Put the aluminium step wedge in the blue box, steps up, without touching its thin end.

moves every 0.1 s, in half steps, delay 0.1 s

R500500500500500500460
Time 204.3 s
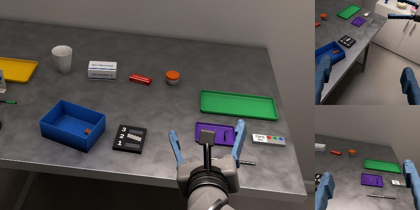C540 R534628385513520597594467495124e520671259 L415604375579555527532501405124e301615386

R491508512496492499460
R474522533490478500460
R461534553486466499500
R453540561482460500460
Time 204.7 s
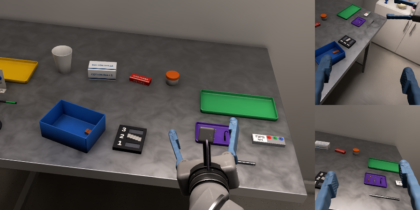C540 R532630388505523597594466503098e521669260 L415604375579555527532501405124e301615386

R453542563482458500460
R453542563482458500460
R453544561482458500460
R453542561482458498460
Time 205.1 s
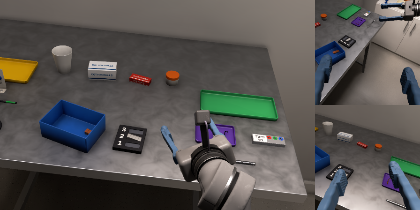C540 R523639401479535591589468533052e533658269 L415604375579555527532501405124e301615386

R453544561482458498474
R453544561482458498500
R454546559480458500500
R454544557482456500500
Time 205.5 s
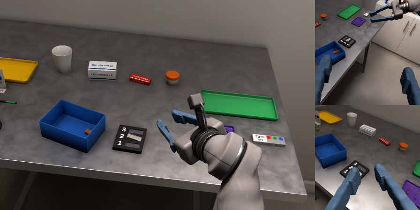C540 R514647411457545578577473558026e542645282 L415604375579555527532501405124e301615386

R462540551484462500500e538386578
R475530537488472499500
R486524526490482498500
R487520522492484498500
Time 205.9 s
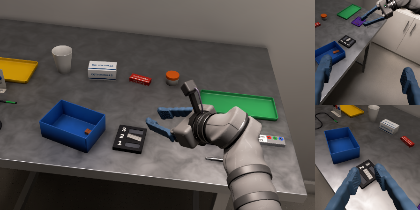C540 R509653419443551564564479574026e547628294 L415604375579555527532501405124e301615386

R485520523494484501500
R477528530490478500500e478564581
R468540540486470499500
R460550550482462498500
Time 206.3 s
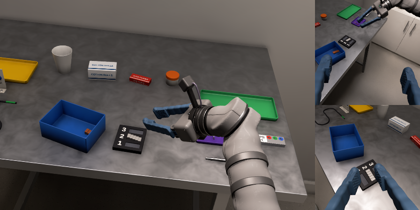C540 R506657424435555553554483583026e544637307 L415604375579555527532501405124e301615386

R455554553482458498500
R456556550482458498500
R457558546482458498500
R460558540482462498500
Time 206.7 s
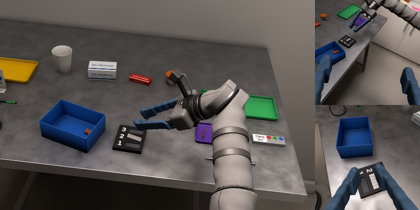C540 R499668433425559529531493595026e535641332 L415604375579555527532501405124e301615386

R463556535484466498500
R476540523488478497500
R487522511
hold
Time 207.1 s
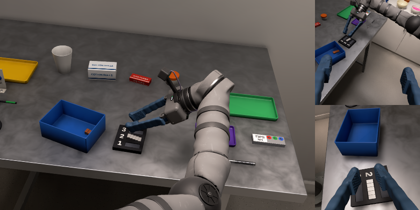C540 R493675437422561512515500599026e525638348 L415604375579555527532501405124e301615386

R500502500
R502502500500500500500
hold
R500500500
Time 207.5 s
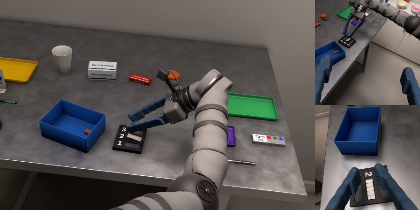C540 R494675437422561512515500599026e525638348 L415604375579555527532501405124e301615386

R500500502500500500494
R492514500
R484534500
R480548500502498500500
R485546501
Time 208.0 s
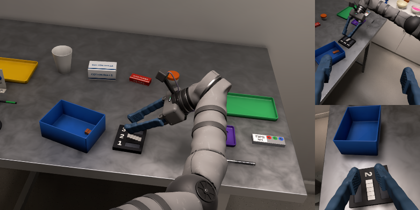C540 R492678437422562511515500599026e525639348 L415604375579555527532501405124e301615386

R494538499
R498526500
R498516500
hold
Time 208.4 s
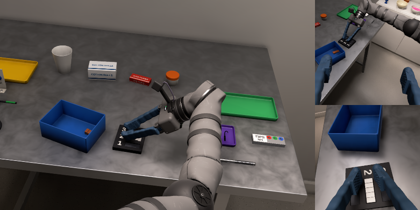C540 R491685437422561511514499599020e523642348 L415604375579555527532501405124e301615386

R500504500
R500502500500500500480
hold
hold
hold
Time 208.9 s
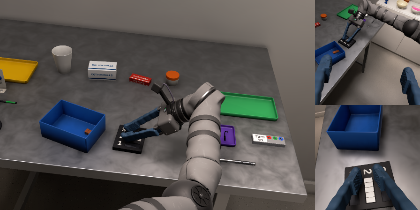C540 R490686437422561511514499599020e523643348 L415604375579555527532501405124e301615386

hold
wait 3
R500490500
R498474500500502498500
R487446503500506500500
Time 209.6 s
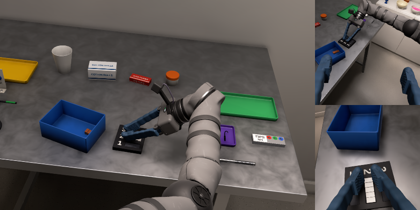C540 R490685437422561511514500599013e524642348 L415604375579555527532501405124e301615386

R472426506500512500500
R440422513500520500500
R408430518500524500500e507524477
R381450520500526502500e493540486
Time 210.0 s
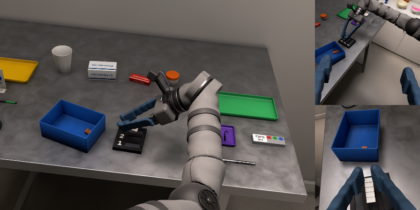C540 R484673439424562518522500597013e527642344 L415604375579555527532501405124e301615386

R372470524500528502500e480548496
R368490523500528502500
R370502524502528502500
R389512520502524502500
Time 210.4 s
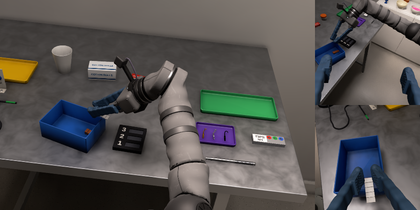C540 R465668442427562528536500593013e524648344 L415604375579555527532501405124e301615386

R414516516502520502500
R449514509
hold
hold
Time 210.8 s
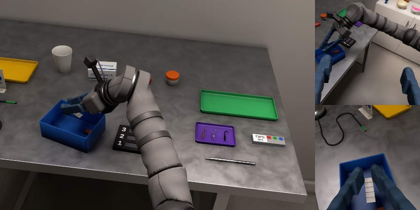C540 R447671446431561538547500588013e519655345 L415604375579555527532501405124e301615386

hold
hold
R502522502
R503546503
R502566502
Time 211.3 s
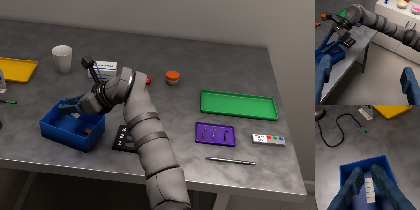C540 R447671446431561538548500588013e519655345 L415604375579555527532501405124e301615386

R502570500
R500562500
R500548500
R500532500
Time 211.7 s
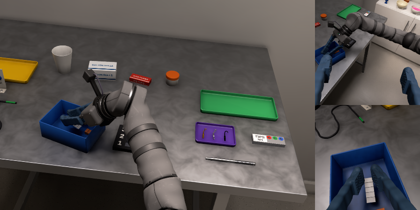C540 R448683446430561538547500588013e517660343 L415604375579555527532501405124e301615386

R500520500498502498500
hold
hold
R500502500500500500500
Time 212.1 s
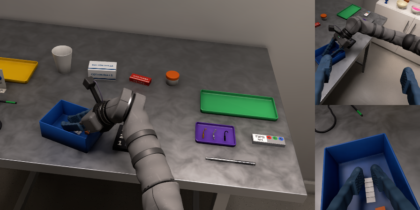C540 R448687446431562538548500588013e517661343 L415604375579555527532501405124e301615386

hold
hold
R500502500500500500513
hold
hold
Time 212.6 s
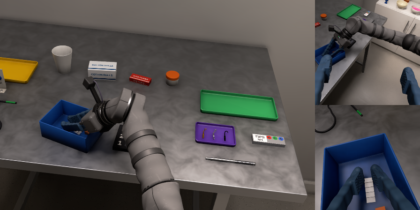C540 R448687446431562538548500588013e517661343 L415604375579555527532501405124e301615386

hold
R500496500
R500476500e499496504
R502448498
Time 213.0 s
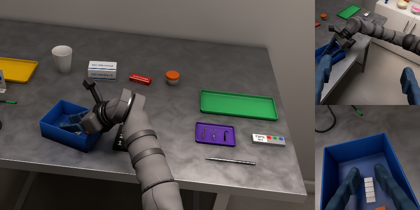C540 R448687446431562538548500588026e517661343 L415604375579555527532501405124e301615386

R507414495
R516392493500500500540
R526378485500498500540
R537378480500498500540
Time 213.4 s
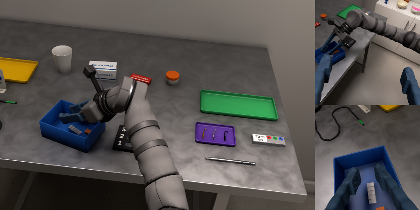C540 R449673445431562538548500588026e520654344 L415604375579555527532501405124e301615386

R547392474500498500540
R551410473500500502540
R539444480500500500540
R521474488500500500540
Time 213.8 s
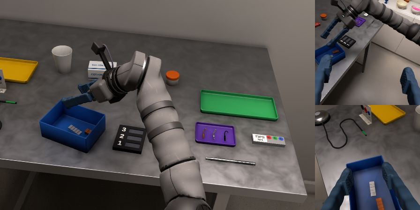C540 R456656441431562538548499588065e525647343 L415604375579555527532501405124e301615386

R505494497498498500540
R500500500500500500540
R500500500500500500540e495506503
R500502500500500500519
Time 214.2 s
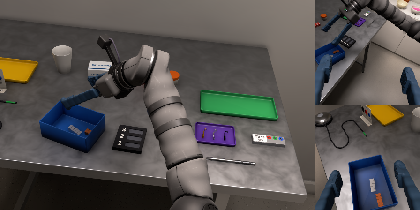C540 R459652440431562538548500588113e527645342 L415604375579555527532501405124e301615386

hold
hold
hold
hold
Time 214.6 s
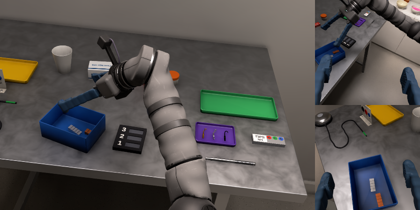C540 R459653440431562538548500588124e526646342 L415604375579555527532501405124e301615386

hold
hold
hold
hold
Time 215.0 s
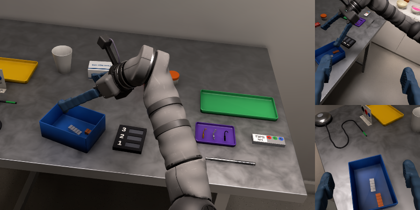C540 R459653440431562538548500588124e526646342 L415604375579555527532501405124e301615386

hold
hold
hold
hold
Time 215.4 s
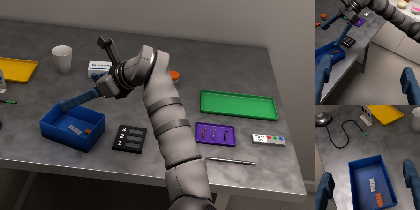C540 R459653440431562538548500588124e526646342 L415604375579555527532501405124e301615386

done
